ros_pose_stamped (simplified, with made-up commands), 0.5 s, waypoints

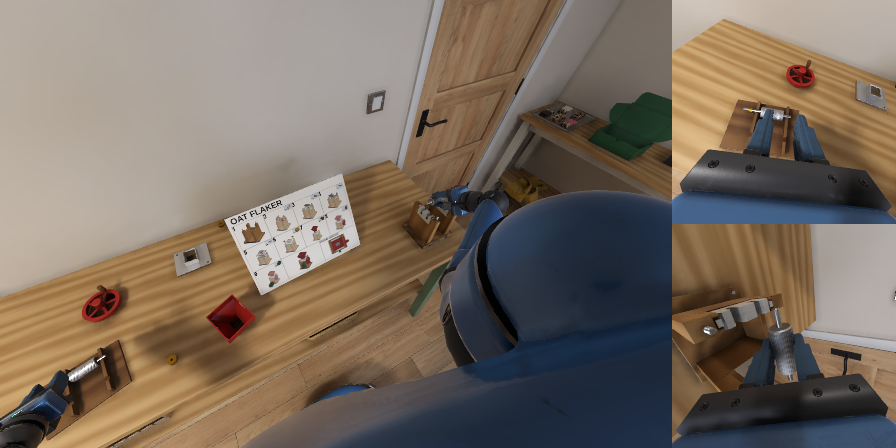R 506 -700 173, 78 -1 -63, 63 -1 78, 29. L 480 487 185, 80 18 -58, 22 -97 0, 30. Base. Camera 98 -38 864, 55 -30 -78, -48 -88 0
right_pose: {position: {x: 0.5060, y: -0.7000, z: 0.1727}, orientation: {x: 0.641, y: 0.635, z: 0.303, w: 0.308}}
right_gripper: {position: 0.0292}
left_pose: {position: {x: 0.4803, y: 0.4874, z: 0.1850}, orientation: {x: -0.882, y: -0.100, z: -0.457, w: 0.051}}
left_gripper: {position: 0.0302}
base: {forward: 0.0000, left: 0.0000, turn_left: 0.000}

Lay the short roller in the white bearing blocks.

right_pose: {position: {x: 0.5053, y: -0.6993, z: 0.1676}, orientation: {x: 0.641, y: 0.634, z: 0.303, w: 0.309}}
right_gripper: {position: 0.0212}
left_pose: {position: {x: 0.4798, y: 0.4881, z: 0.1849}, orientation: {x: -0.882, y: -0.100, z: -0.457, w: 0.051}}
base: {forward: 0.0000, left: 0.0001, turn_left: 0.000}
